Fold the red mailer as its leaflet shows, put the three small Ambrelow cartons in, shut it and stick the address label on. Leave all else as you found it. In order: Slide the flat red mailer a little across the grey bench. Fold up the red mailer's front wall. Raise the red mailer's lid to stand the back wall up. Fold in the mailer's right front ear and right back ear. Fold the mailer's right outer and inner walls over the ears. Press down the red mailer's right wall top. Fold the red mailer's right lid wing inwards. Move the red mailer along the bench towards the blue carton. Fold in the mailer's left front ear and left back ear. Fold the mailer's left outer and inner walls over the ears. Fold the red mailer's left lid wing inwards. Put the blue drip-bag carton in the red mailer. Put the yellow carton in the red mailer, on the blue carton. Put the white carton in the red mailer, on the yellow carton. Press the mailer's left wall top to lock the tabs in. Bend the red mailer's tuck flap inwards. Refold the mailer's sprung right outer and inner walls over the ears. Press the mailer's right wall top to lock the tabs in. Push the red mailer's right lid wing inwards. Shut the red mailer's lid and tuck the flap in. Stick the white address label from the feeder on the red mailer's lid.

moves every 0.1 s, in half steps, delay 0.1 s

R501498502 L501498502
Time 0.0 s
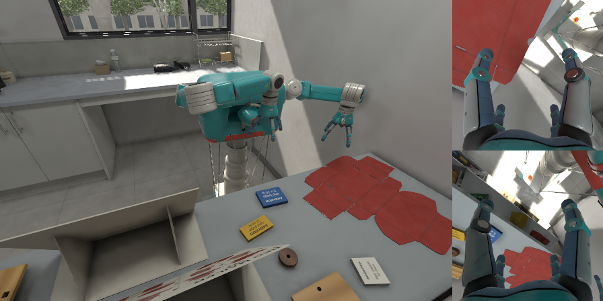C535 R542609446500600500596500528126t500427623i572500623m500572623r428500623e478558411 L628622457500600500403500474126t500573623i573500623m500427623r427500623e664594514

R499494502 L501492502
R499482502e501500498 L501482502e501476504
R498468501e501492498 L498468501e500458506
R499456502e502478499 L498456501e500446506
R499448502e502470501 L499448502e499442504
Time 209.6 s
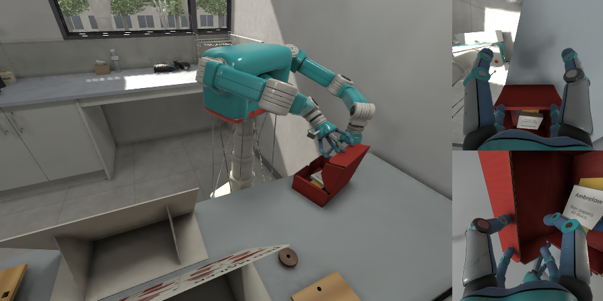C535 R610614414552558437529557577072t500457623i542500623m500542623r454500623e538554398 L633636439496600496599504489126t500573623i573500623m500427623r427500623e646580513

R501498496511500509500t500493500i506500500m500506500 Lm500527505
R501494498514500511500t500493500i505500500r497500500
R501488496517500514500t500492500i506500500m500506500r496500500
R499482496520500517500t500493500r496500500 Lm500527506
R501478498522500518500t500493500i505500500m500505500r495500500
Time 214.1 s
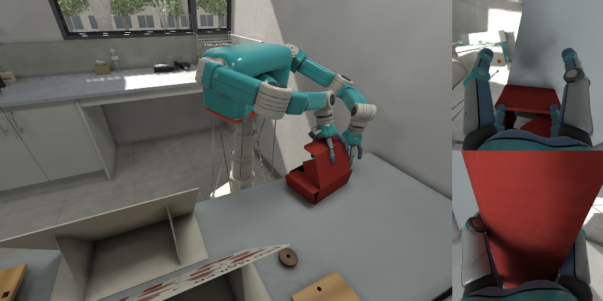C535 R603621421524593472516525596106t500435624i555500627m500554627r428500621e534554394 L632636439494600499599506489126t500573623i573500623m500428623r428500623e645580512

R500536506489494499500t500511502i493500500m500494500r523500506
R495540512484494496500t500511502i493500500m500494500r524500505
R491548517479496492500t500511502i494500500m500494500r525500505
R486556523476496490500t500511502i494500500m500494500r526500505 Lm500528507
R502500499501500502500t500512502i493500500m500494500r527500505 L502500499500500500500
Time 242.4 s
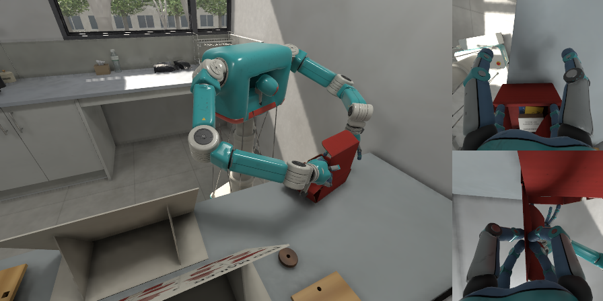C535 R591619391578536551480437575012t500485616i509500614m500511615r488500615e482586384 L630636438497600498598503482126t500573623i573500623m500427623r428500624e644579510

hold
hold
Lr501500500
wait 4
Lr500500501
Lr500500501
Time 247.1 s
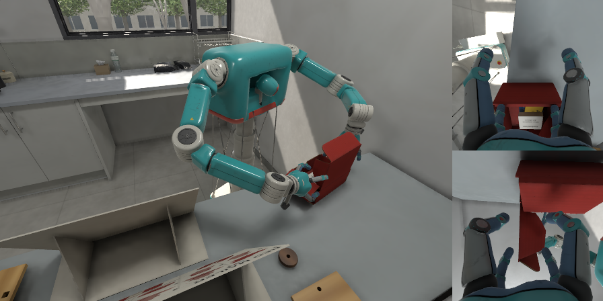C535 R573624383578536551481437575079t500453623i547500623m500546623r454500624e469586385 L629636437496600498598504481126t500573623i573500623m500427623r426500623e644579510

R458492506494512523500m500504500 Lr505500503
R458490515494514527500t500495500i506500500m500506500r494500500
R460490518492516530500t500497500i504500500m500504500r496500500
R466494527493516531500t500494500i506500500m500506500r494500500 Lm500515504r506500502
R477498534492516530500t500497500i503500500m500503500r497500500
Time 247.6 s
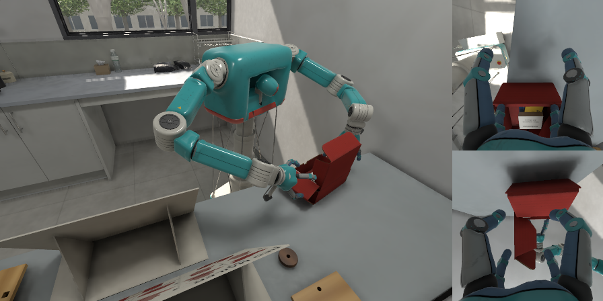C535 R563623383575551542499438579092t500447623i553500623m500552623r448500624e457572383 L629636437496600498598504481126t500573623i573500623m500428623r426500623e644579510

R485500540492516530500t500494500i506500500m500506500r494500500e502426487
R491502545494516529500t500498500i503500500m500503500r497500500e521432485
R491502545495516531500t500494500i507500500m500507500r493500500 Lm500514504
R491502547493518531500t500497500i503500500m500503500r497500500 Lr506500502
R491502545492518530500t500493500i507500500m500507500r493500500
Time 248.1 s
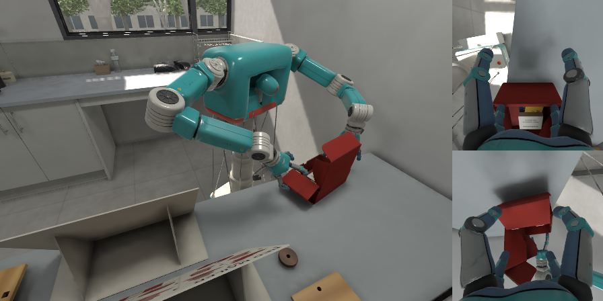C535 R556624395561574526529448580106t500440623i560500624m500560624r441500624e458554380 L629636437496600498598503481126t500573623i573500623m500428623r427500623e644579510

R494504543494518529500t500497500i503500500m500503500r497500500 Lm500514505
R500504542494518529500t500493500i507500500m500507500r493500500
R510506541492518530500t500497500i503500500m500503500r497500500
R522508539492518530500t500494500i506500500m500507500r493500500
R531512534494518529500t500497500i503500500m500503500r497500500 Lr507500503
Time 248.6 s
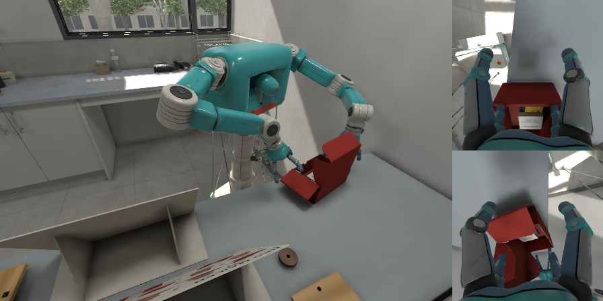C535 R554625405544589514551462577122t500432623i568500624m500567624r433500624e469553377 L629636437496600498598503481126t500573623i573500623m500427623r427500623e644579510

R535514533494518529500t500494498i506500498m500506498r494500498
R535514533494518529500r497500498
R536512535494516529500t500494497i506500497m500506497r494500497
R536512535494516529500t500498499i503500498m500503498r497500498
R536514535494516529500t500494497i506500496m500506496r493500496e604506525
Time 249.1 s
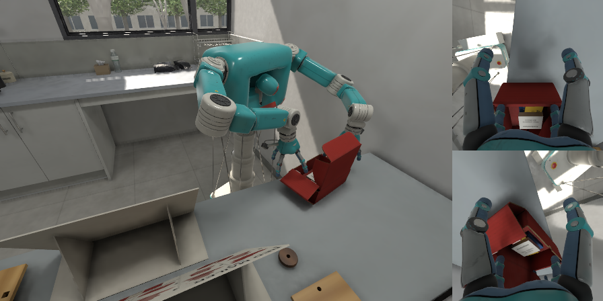C535 R562629414520598503570484569126t500425622i575500622m500575622r426500622e495558377 L629636437496600498598503481126t500573623i573500623m500427623r427500623e644579510

R533514534494516529500t500495497i505500497m500505497
R527512527495514525500
R521508521497510518500 Lm500514504
R512502511498506509500
hold
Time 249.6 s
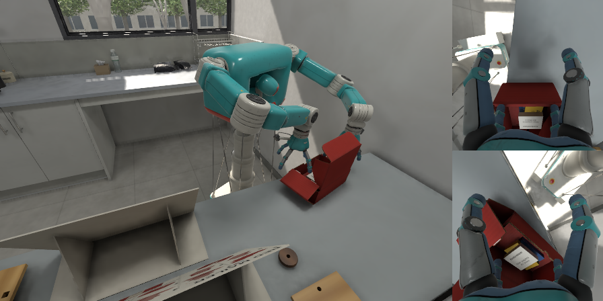C535 R569633422495600496580506559126t500419618i581500618m500581618r419500618e517560384 L629636437496600498598504481126t500573623i573500623m500427623r427500623e644579510

hold
R500500500 Lr508500502
hold
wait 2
Lr508500503
hold
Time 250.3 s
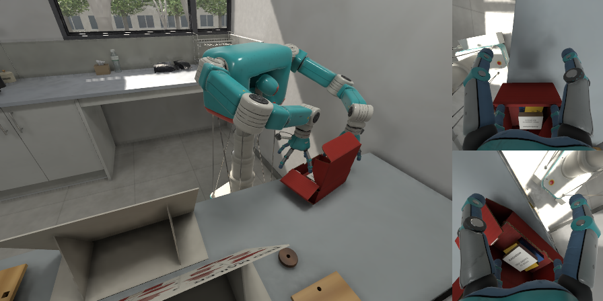C535 R570634423493600496581508558126t500418618i581500618m500581618r418500618e518560385 L629636437496600498598504481126t500573623i573500623m500427623r427500622e644579510

hold
Re496518501 Lm500514505r508500504
R498500501e486546502
Re481566506
R499498498e480572510
R499498498e482574516 Lr508500503
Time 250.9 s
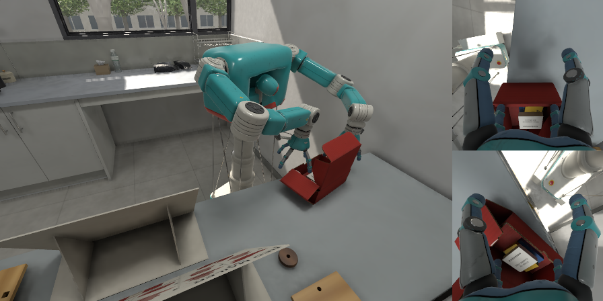C535 R570634423493600496581508558126t500418618i581500618m500581618r418500618e515568385 L629636437496600498598503481126t500573623i573500623m500427623r427500623e644579510

Re484574522
R499500498501500502500e487570527
R499500498e489562526
Re495538518 Lm500514504
hold
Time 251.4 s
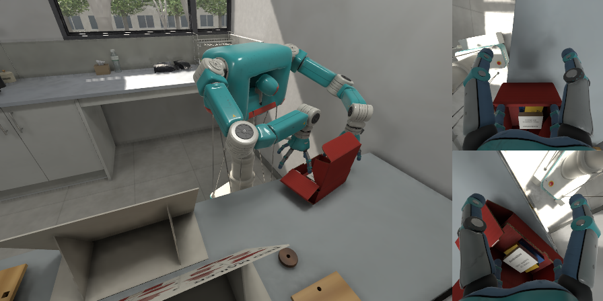C535 R570634423493600496581508558126t500418618i581500618m500581618r418500618e511587391 L629636437496600498598503481126t500573623i573500623m500427623r427500623e644579510

hold
hold
R498506501500502500500t500497498i503500498m500503498r497500498 Lr508500502
R497516503i504500497m500504497e497496497
R495528504500502500500t500496497i505500496m500505496r495500496e498490492
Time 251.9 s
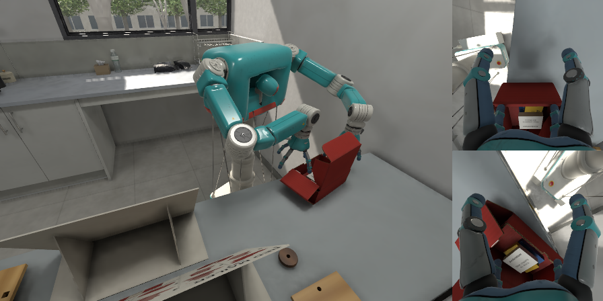C535 R570634423493600496581508558126t500418617i582500618m500582618r418500618e511589392 L629636437496600498598503481126t500573623i573500623m500427623r427500623e644579510

R495536504498502501500e498490492
R497548503500502500500r498500498e496504501
R501552502
R503552503
R509542508 Lr509500503
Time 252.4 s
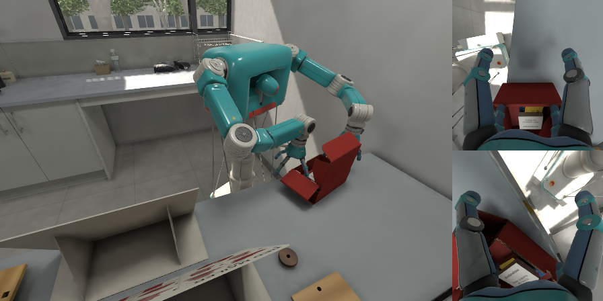C535 R569644424492600496582509557126t500414614i586500614m500586614r414500614e510589392 L629636437496600498598503481126t500573623i573500623m500427623r427500623e644579510

R516524512
R522508516
R521498515 Lr509500504
R513490509t500503502i497500502m500497502r503500502
R501470498t500505503i493500504m500493504r506500504
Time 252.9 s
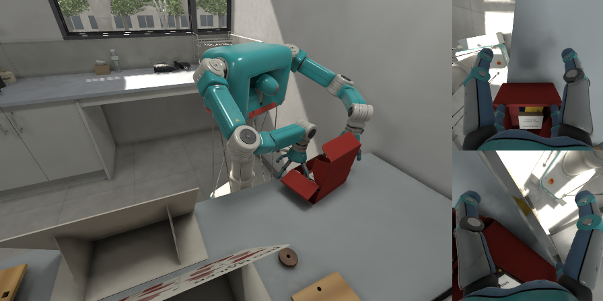C535 R573651427493600496582508557126t500414614i587500614m500587614r414500614e514592395 L629636437496600498598503481126t500573623i573500623m500427623r427500623e644579510

R493448490t500511506i483500508m500483508r516500508
R492428486t500518508i473500510m500473510r528500510
R494420487501498496500t500519507i472500508m500472508r529500508
R488432483502492487500t500498500i506500499m500506499r494500499
R479452479502486480500t500494499i512500498m500512498r487500498
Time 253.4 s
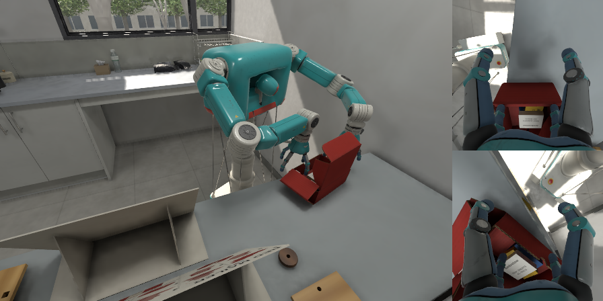C535 R572637425494600496582507557117t500432623i562500624m500562624r438500625e513586391 L629636437496600498598503481126t500573623i573500623m500427623r427500623e644579510

R472464477505482474500
R469470474506480471500t500500501i501500500m500501500r499500500
R469474474505480469500t500502501
R469476472505480469500t500506501i495500501m500495501r505500501
R471484467505478469500t500508502i490500503m500490503r509500503 Lr509500503
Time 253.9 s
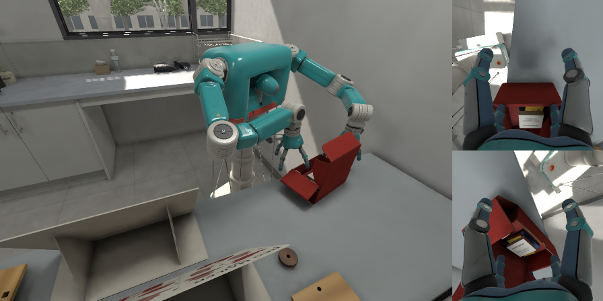C535 R565627419518598501571486569126t500427623i572500623m500572623r427500623e493582383 L629636437496600498598503481126t500573623i573500623m500427623r427500623e644579510

R474492462505478469500t500503500i497500500m500497500r502500500
R475500459505480469500t500503499i497500499m500497499r502500499 Lm500513505
R477504457506480471500i498500499m500498499r501500498
R478504456506478471500t500503499i497500499m500497499r502500498
R478504456507478469500t500503500i496500500m500496500r503500500
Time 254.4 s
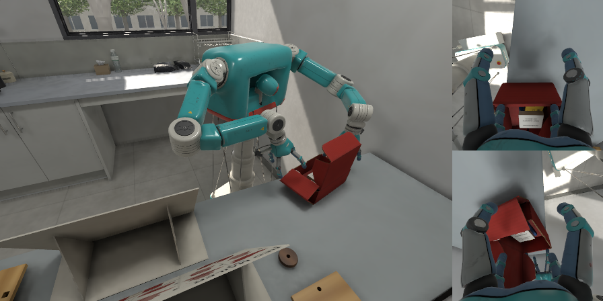C535 R559625410544589513549465580117t500434623i565500623m500565623r434500624e467578383 L629636437496600498598503481126t500573623i573500623m500427623r427500623e644579510

R477504457507478469500t500504500i496500500m500496500r505500500
R477506459505478469500t500504500i495500500m500495500r505500500
R487512462505478469500i495500500m500495500r505500500
R494524466505478469500t500503500i495500500m500495500r505500500
R501532470505480469500i496500500m500496500r505500500 Lm500513504r508500502
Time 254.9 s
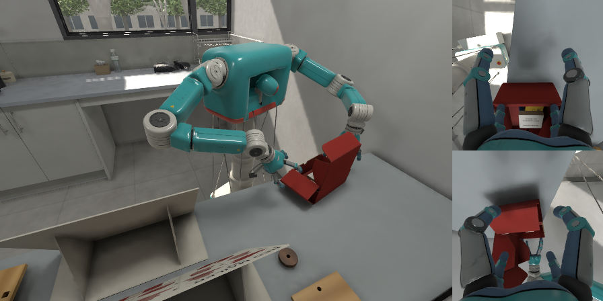C535 R554627401562574526523451584107t500439623i559500623m500559623r439500623e450575387 L629636437496600498598503481126t500573623i573500623m500427624r427500623e644579510

R508536477506482471500t500503500i496500500m500496500r505500500
R518536490504486478500t500503500r504500500
R526534505502492487500t500504500i496500500m500496500r505500500 Lr508500503
R534534515t500504500 Lm500513504
R532530517498498501500t500504500i495500500m500495500r505500500
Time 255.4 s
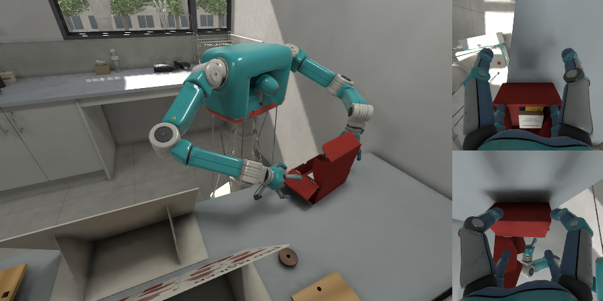C535 R557636395573556540497444583096t500444623i553500623m500553623r447500623e451589393 L629636437496600498598504481126t500573623i573500623m500427623r427500623e644579510

R525522513495500506500t500504500
R515514508494500508500t500504500i495500500m500495500r505500500 Lm500513503
R509506503493500511500t500503500i496500500m500496500r504500500
R506506505491502513500t500507500i495500500m500495500r505500500e513478481
R505504503491502511500t500503500i495500500m500495500r505500500
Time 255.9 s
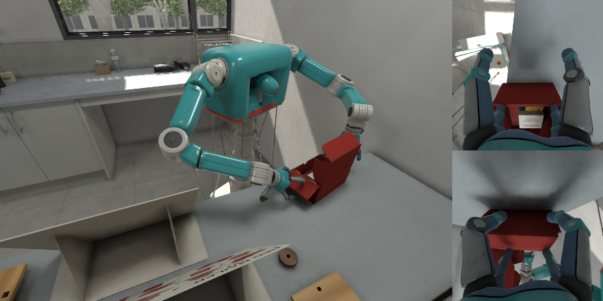C535 R563642398570560538499447585084t500450623i547500623m500548623r453500623e457591391 L629636437496600498598503481126t500573623i573500623m500427623r427500623e644579510

R505504503492502509500t500503500 Lm500513505
R507502504492502507500t500501500 Lr509500504
R510498505493504504500t500502500i501500500m500500501r499500500
R511496509493506504500m500500501
R515496514490508503500
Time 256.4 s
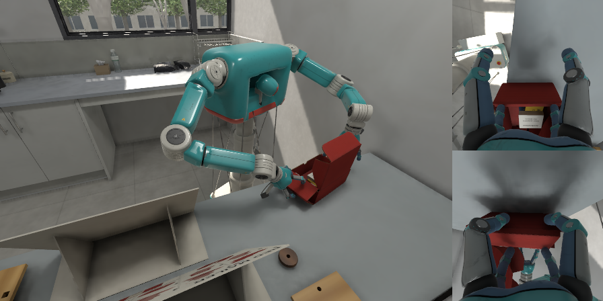C535 R564642399566568532505453588076t500455623i543500623m500544623r457500623e460587388 L629636437496600498598503481126t500573623i573500623m500427623r427500623e644579510

R515496514490508501500
R512500511493506498500
R507502508496504499500 Lr508500503
Rm500501500
R503504503m500501500
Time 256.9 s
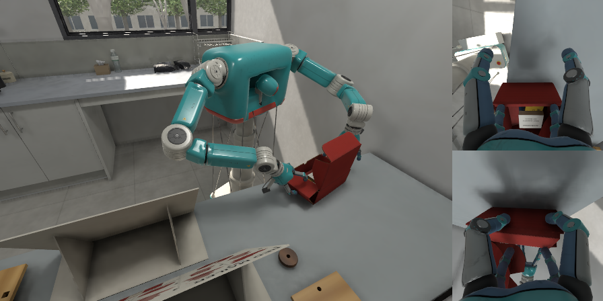C535 R566641402568569525509459591075t500456623i545500623m500544623r456500623e460587388 L629636437496600498598503481126t500573623i573500623m500427623r427500624e644579510

hold
R503502503500500500500t500496500i503500500m500505500r496500500 Lr508500502
R501502504503500497500
R501500502504500493500i504500500m500506500r496500500
R499496498507500489500t500497500i505500500m500507500r496500500 Lm500514505
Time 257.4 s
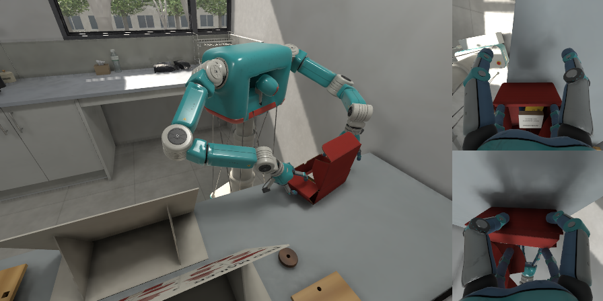C535 R566641402568568526509458590081t500453623i547500623m500547623r454500623e460587388 L629636437496600498598503481126t500573623i573500623m500427623r427500623e644579510

R499494496509500487500i503500500m500503500e487500504
R497496497507502489500m500501500
R498496501t500497500i501500500m500500501r497500500 Lr508500503
R504496505498500501500t500498500m500500501r498500500
R509496508495500506500
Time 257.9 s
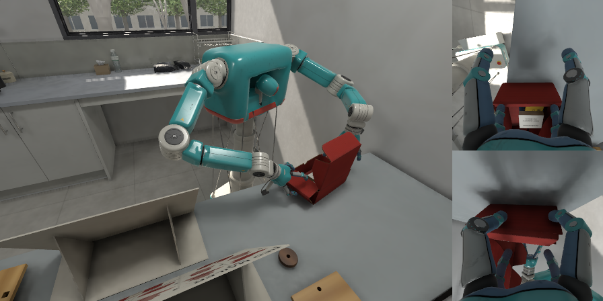C535 R566640402574561528506452588089t500450623i551500623m500552623r450500623e457588389 L629636437496600498598503481126t500573623i573500623m500427623r427500623e644579510

R509496510494502508500i501500500
R506496506494502506500m500500499
R505496503495502504500
R502498501
Lm500514504r508500504
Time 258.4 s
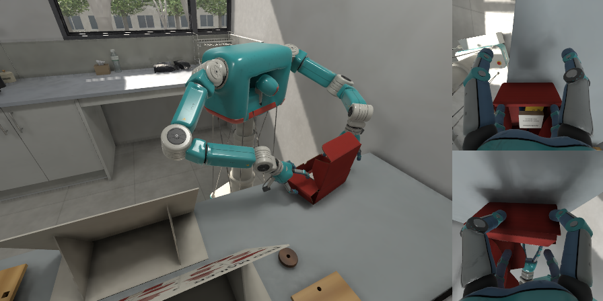C535 R567640403571565525509457590090t500448623i552500623m500552623r449500623e460587388 L629636437496600498598503481126t500573623i573500623m500427623r427500623e644579510

hold
Ri499500500m500499500r501500500
R506498505497500505500t500505500i492500500m500491500r508500500 Lm500513504
R511496507491500513500t500512500i483500499m500483499r517500499 Lr508500503
R514494511483502520500t500518498i473500496m500474496r526500496
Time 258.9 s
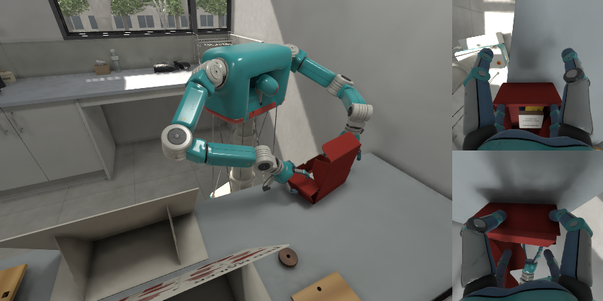C535 R568640404570567524509458590087t500449623i551500623m500550623r450500623e460587388 L629636437496600498598503481126t500573623i573500623m500427623r427500624e644579510

R518494511478504523500t500498500i502500500m500504500r496500500 Lr508500502
R520496511475506526500i510500501m500512501
R520498511474508525500i516500501m500516502
R517500509477508520500i511500500m500507500
R512500507479506515500
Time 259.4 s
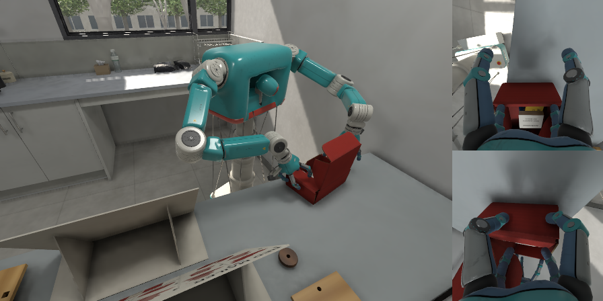C535 R571640406555583507519480596080t500452623i548500623m500546623r454500623e472588386 L629636437496600498598503481126t500573623i573500623m500427623r427500623e644579510

R507498502
Ri501500500
R502498499500500500500i499500500
Ri498500500
R502500501499500502500t500504500i501500500m500496500r504500500
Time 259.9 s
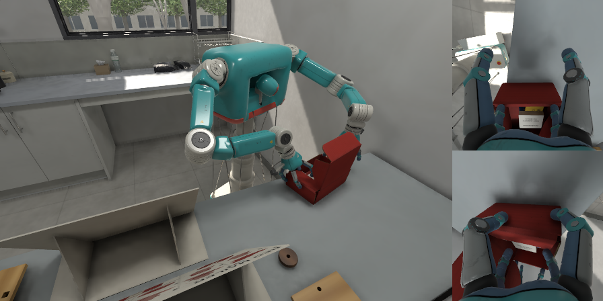C535 R573640407550587497522490597084t500451623i554500623m500549623r452500623e478589386 L629636437496600498598503481126t500573623i573500623m500427623r427500623e644579510

R505502503497498511500t500506500i491500501m500491500r509500500
R507502504496498520500t500512499i480500499m500481498r519500498
R509504503495496525500t500518497i469500496m500472494r527500494
R509506502497496526500t500520495i466500492m500470491r529500491
R508512500499498525500t500498501i498500500m500507502r493500502
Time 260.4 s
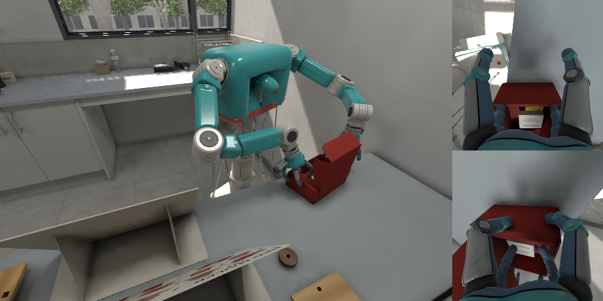C535 R574641407539592495521496598055t500464622i541500623m500532621r469500621e486588385 L629636437496600498598503481126t500573623i573500623m500427623r427500623e644579510

R510516497501498523500t500495502i498500500m500511504r486500504 Lr508500503
R507522496500498515500t500494503i498500501m500513505r484500505
R502524493498498507500t500498501i499500501m500503502r499500501
R498524494499500504500t500509498i487500498m500483496r515500497
R499516496499500504500t500519494i474500492m500471490r528500490
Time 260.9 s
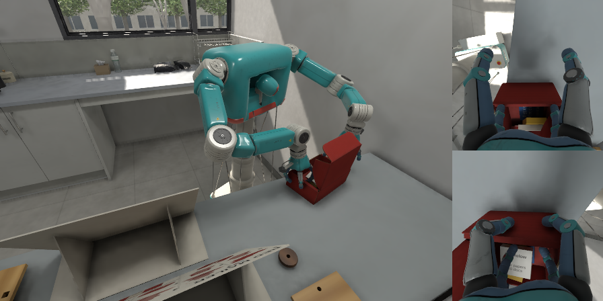C535 R575645406523597495519500598062t500463624i538500623m500538624r466500623e494587386 L629636437496600498598503481126t500573623i573500623m500427623r427500623e644579510

R498508499496500507500t500524491i467500486m500466485r532500485
R498502499493498511500t500517493i473500488m500478489r522500488
R501498502493498511500t500515494i475500488m500485494r515500494
R501496504492498509500i479500491m500492499r508500499
R501496502494500508500t500512496i479500490m501491497r509500498
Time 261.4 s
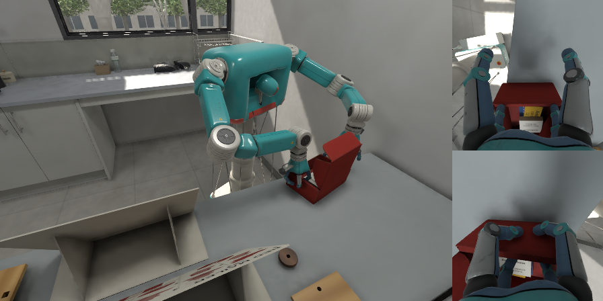C535 R573648405515598491518506598013t500482618i520500619m500508613r492500614e497587386 L629636437496600498598503481126t500573623i573500623m500427623r427500623e644579510

R501494502496502507500m501490495r510500496
R501494502495502506500m501489493r510500494
R500494500495502506500t500512494m501489492 Lr508500504
R498494499i480499489m501488492r510499494
R498492499499500502500i480499489m501488492r510499495
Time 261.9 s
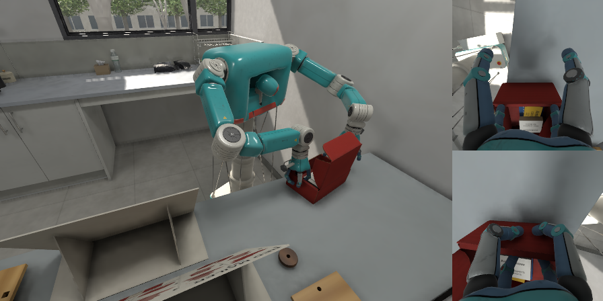C535 R573647405509599486519512597012t500482620i519500620m500508616r492500617e501586387 L629636437496600498598503481126t500573623i573500623m500427623r427500623e644579510

R497492497i480499489m501488491r510499495 Lr508500503
R496494495i481499489m501487491r510499495
R494494495i481499489m502487491r509499495
R494494495i481499489m502487490r509499495 Lr508500502
Ri481499489m502486490r509499495
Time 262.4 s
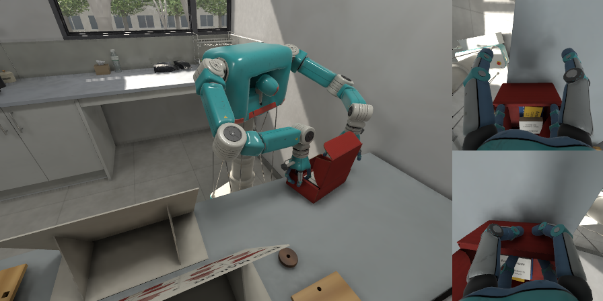C535 R573646405509599485518513598012t500482620i518500620m500508616r492500617e501585386 L629636437496600497598503480126t500573623i573500623m500427623r427500624e644579510

Ri481499489m502486489r509499495
R494496494i481499489m502486489r509499495
Ri481499489m502486489r509499496
Ri481499489m502485489r509499496
Ri481499489m502485488r508499496
Ri481498489m502485488r508498496
Ri481498489m502485488r508498496
Ri481498489m502485487r508498496
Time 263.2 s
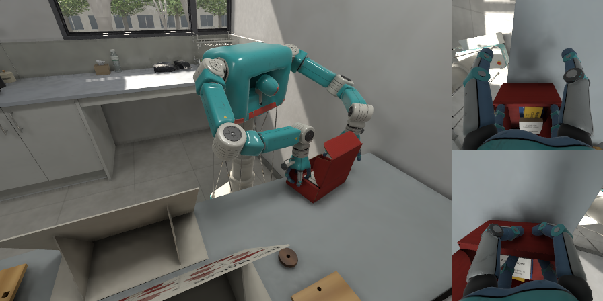C535 R572646405509599485518513598012t500483620i518500620m500508616r492500618e501585386 L629636437496600498598503480126t500573623i573500623m500427623r427500623e644579510

Ri481498489m503484487r508498496
Ri481498489m503484486r508498496 Lr509500503
R494502494i481498489m503484486r507498496 Lm500513505
R494506494i481498489m503484486r507498497
R494510494i481498489m503484486r507498497
R494512495i481498489m503483486r507498497
R494514495i481498489m503483486r507498497 Lm500513504
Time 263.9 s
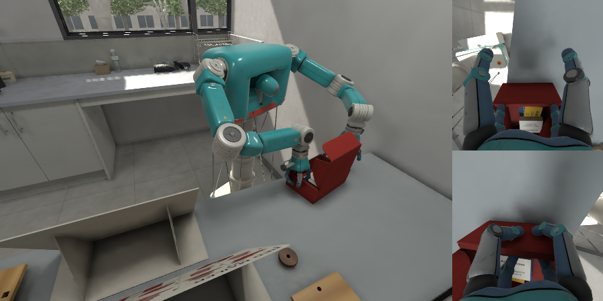C535 R572647405509599485518513597012t500483620i518500620m500508616r492500618e501586387 L629636437496600498598504480126t500573623i573500623m500427624r427500623e644579510

R497514497i481498489m503483486r506498497
R497516497t500512493i481500488m500489494r515500489
R496516495
hold
R497516497
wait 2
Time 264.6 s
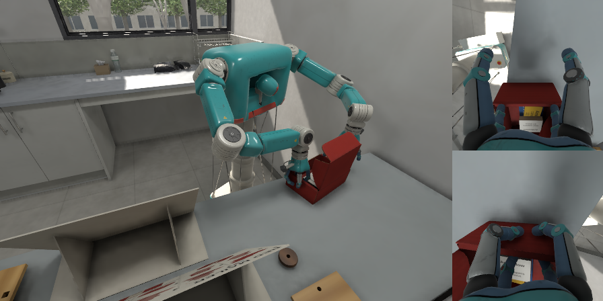C535 R572648405509598485518513597012t500483620i518500619m500508615r492500617e501586387 L629636437496600498598504481126t500573623i573500623m500428623r427500623e644579509

Lr509500504
Lm500512503
hold
hold
Rt500511494i482500490m500490495r513500491 Lr509500503
hold
hold
Rt500510495i483500491m500491496 Lm500512504
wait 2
Rt500507496i487500494m500495498r508500495 Lm500512505
Rt500504498i491500496m500499500r505500497
Rt500503498i492500497m500500501r503500498
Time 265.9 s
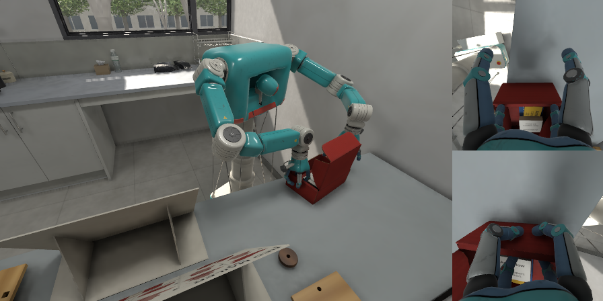C535 R572648405509598485518513597012t500482620i518500619m500508615r492500617e501586387 L629636437496600497598503481126t500573623i573500623m500427623r427500623e644579510

Rt500500501i497500500m500506504r496500502
Rt500495503i504500503m500513506r487500505
Rt500493503i507500504m500515506r485500505 Lm500512504r509500502
R500502500t500494503i508500504m500512505r485500505
Rt500497501i505500502m500506502r492500502
